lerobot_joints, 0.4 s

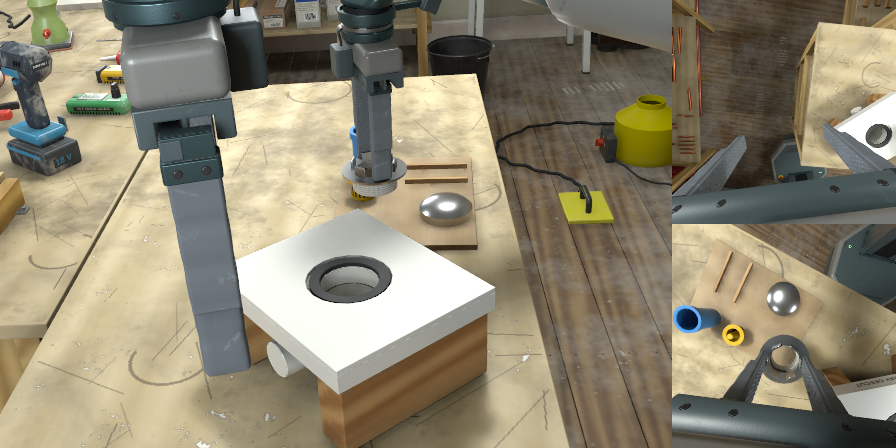R joints -43 110 30 110 -82 71 -154, 499 -507 123, 1 0 -100, -8 100 0, 58. L joints 112 11 -98 62 -69 96 -130, 709 52 331, 0 0 -100, 0 -100 0, 128. Torso joints 734. Base. Camera 695 496 613, -12 -86 -50, -98 18 -8
{"right_j1.pos": -42.8, "right_j2.pos": 109.7, "right_j3.pos": 29.6, "right_j4.pos": 110.0, "right_j5.pos": -81.8, "right_j6.pos": 71.0, "right_j7.pos": -153.8, "right_grip.pos": 45, "left_j1.pos": 111.7, "left_j2.pos": 11.2, "left_j3.pos": -98.4, "left_j4.pos": 62.0, "left_j5.pos": -69.5, "left_j6.pos": 96.4, "left_j7.pos": -129.6, "left_grip.pos": 100, "t1.pos": 734.1, "forward.pos": 0.0, "left.pos": 0.0, "turn_left.pos": 0.0}

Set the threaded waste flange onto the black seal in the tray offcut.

{"right_j1.pos": -45.5, "right_j2.pos": 121.9, "right_j3.pos": 36.5, "right_j4.pos": 111.9, "right_j5.pos": -74.1, "right_j6.pos": 69.8, "right_j7.pos": -157.4, "right_grip.pos": 37, "left_j1.pos": 111.6, "left_j2.pos": 11.2, "left_j3.pos": -98.4, "left_j4.pos": 62.0, "left_j5.pos": -69.5, "left_j6.pos": 96.4, "left_j7.pos": -129.5, "left_grip.pos": 100, "t1.pos": 734.8, "forward.pos": 0.1, "left.pos": 0.1, "turn_left.pos": 0.0}
